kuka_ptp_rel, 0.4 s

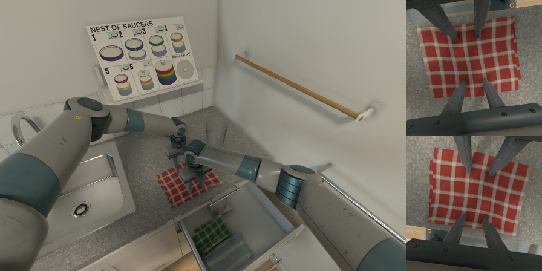R joints 60 -2 -87 69 59 -80 31, 585 128 927, 4 3 -100, 66 -75 0, 47. L joints 81 25 -120 68 99 -56 -97, 685 218 928, -4 -3 -100, -66 75 0, 47. Torso joints 940. Base. Head 10 42. Camera 140 16 1672, 73 13 -67, 17 -99 0

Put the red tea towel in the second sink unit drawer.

R: PTP_REL {A1 -0.41, A2 0.03, A3 0.02, A4 -0.65, A5 0.02, A6 0.85, A7 -1.08}
R: GRIP(43.7)
L: PTP_REL {A1 -0.57, A2 -0.22, A3 0.09, A4 -0.64, A5 -0.11, A6 0.22, A7 -0.27}
